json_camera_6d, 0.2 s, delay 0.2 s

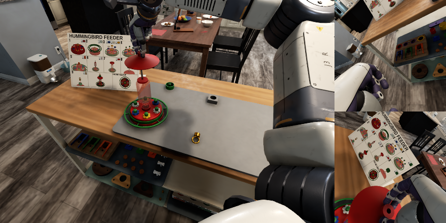R -94 -213 555, 0 72 69, -47 -61 64, 20, tips 16 29 124, 23 64 125, 6 64 125, -10 43 56, -22 42 51. L -503 293 375, -1 66 75, 14 74 -65, 23, tips 17 -20 106, 16 -73 108, 6 -44 74, -10 -40 66, -21 -39 59. Base. Head -33 44. Camera 547, 0 -72 -69
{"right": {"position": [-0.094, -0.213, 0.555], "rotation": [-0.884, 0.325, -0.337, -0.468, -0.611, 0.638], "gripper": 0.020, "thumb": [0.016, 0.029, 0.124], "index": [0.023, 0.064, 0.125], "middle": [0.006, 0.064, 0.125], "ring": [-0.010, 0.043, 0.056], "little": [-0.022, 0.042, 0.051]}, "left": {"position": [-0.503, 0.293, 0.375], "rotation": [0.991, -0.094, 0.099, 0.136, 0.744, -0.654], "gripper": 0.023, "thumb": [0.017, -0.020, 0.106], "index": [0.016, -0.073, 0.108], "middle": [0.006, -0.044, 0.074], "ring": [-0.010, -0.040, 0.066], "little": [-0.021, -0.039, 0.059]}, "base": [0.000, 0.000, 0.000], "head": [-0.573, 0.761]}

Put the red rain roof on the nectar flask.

{"right": {"position": [-0.100, -0.204, 0.558], "rotation": [-0.881, 0.324, -0.345, -0.473, -0.607, 0.639], "gripper": 0.004, "thumb": [0.016, 0.040, 0.121], "index": [0.023, 0.059, 0.124], "middle": [0.006, 0.058, 0.123], "ring": [-0.011, 0.043, 0.056], "little": [-0.021, 0.041, 0.051]}, "left": {"position": [-0.502, 0.293, 0.375], "rotation": [0.991, -0.093, 0.099, 0.136, 0.745, -0.654], "gripper": 0.023, "thumb": [0.017, -0.020, 0.106], "index": [0.016, -0.073, 0.108], "middle": [0.006, -0.044, 0.074], "ring": [-0.010, -0.040, 0.066], "little": [-0.021, -0.039, 0.059]}, "base": [0.000, 0.000, 0.000], "head": [-0.572, 0.761]}
